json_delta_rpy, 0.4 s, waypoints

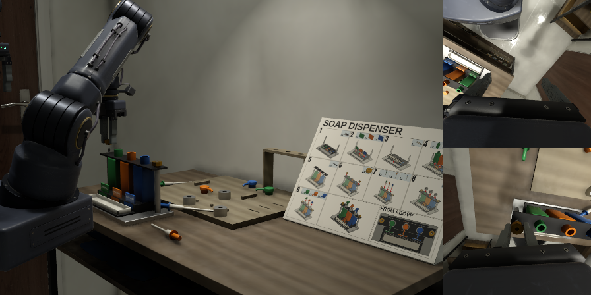R 525 -6 961, 0 0 -100, -24 -97 0, 27. L 311 231 1123, 0 0 -100, 0 100 0, 110. Base. Camera -790 -903 1192, 92 37 -16, 37 -93 0

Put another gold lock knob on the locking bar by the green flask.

{"right": {"position": {"x": 0.4, "y": 0.2, "z": -3.7}, "rotation": {"roll": 0.0, "pitch": 0.0, "yaw": -0.1}, "grip": 0.20}, "left": {"position": {"x": 0.1, "y": -0.1, "z": 0.0}, "rotation": {"roll": 0.0, "pitch": -0.1, "yaw": 0.0}}, "base": {"forward": 0.1, "left": -0.1, "turn_left": 0.0}}
